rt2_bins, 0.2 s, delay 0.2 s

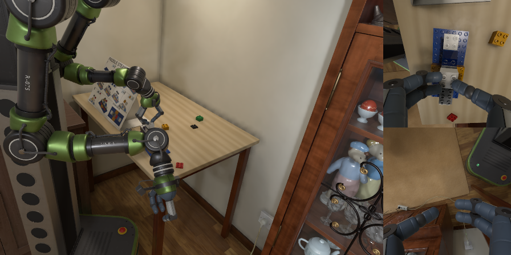R 369 -278 59, -1 -12 -99, -51 86 -10, 25, tips 0 -22 130, 12 20 130, -12 20 130. L 267 235 103, -1 1 -100, 86 51 0, 15, tips 0 16 130, 12 -16 131, -12 -16 131. Base. Camera 384 -860 698, 7 87 -48, 99 -2 11

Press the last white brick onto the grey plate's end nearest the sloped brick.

0 128 128 128 128 128 128 204 128 128 128 128 128 128 128 128 128 128 128 127 128 128 128 255 128 128 128 128 128 128 128 128 128 128 128 128
